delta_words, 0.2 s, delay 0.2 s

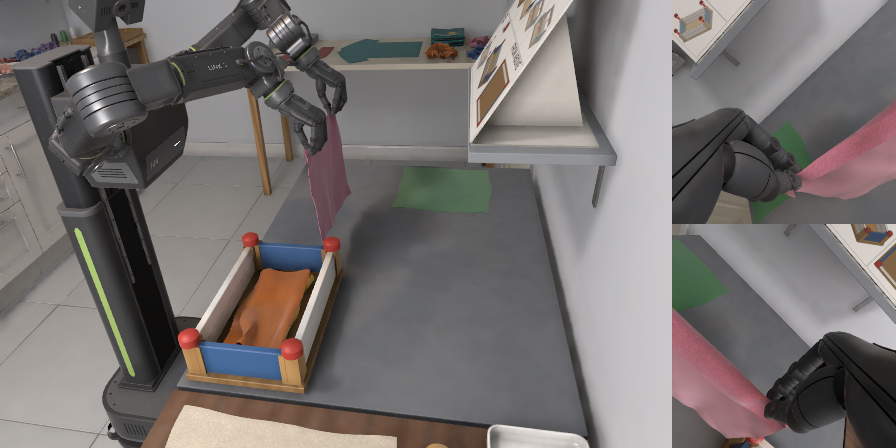R -79 434 1018, 0 100 0, 99 0 -14, 0, tips 12 29 105, 17 40 105, 5 41 105, -10 39 102, -24 40 92. L -38 426 1209, 1 100 -1, -97 1 23, 0, tips 13 -33 105, 19 -41 105, 2 -42 105, -10 -38 102, -24 -40 92. Base. Camera 713, -4 52 85, 100 7 0

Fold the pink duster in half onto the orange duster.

R left 57 up 33 away 11 ccw 2t504531485i498484492m499491495r500500500l500501500 L left 58 up 34 away 12 cw 1t504469483i496517492m502508496r500499500l500499500 B500500500
